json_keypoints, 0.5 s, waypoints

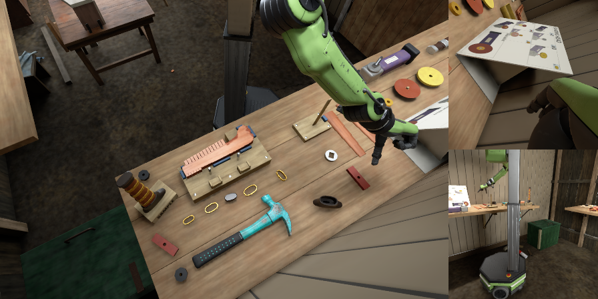R 385 -574 1001, 38 -44 -81, 85 51 12, 72, tips 15 -12 123, 15 105 124, 6 44 75, -10 40 66. Base. Camera -38 -928 1623, -7 43 -90, 99 15 -1
{"arm": {"points": [339.4, -520.8, 1098.8, 346.1, -597.6, 996.0, 424.1, -550.6, 1007.0], "thumb": [14.5, -12.2, 123.0], "index": [15.2, 105.3, 123.8], "middle": [6.2, 43.7, 74.7], "ring": [-9.8, 40.5, 66.0]}, "base": [0.0, 0.0, 0.000]}

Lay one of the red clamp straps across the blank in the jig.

{"arm": {"points": [340.2, -520.8, 1098.0, 346.4, -597.9, 995.3, 424.9, -550.7, 1006.0], "thumb": [14.6, -12.4, 123.1], "index": [15.2, 105.3, 123.9], "middle": [6.2, 43.7, 74.6], "ring": [-9.8, 40.5, 65.5]}, "base": [-0.1, 0.0, 0.034]}
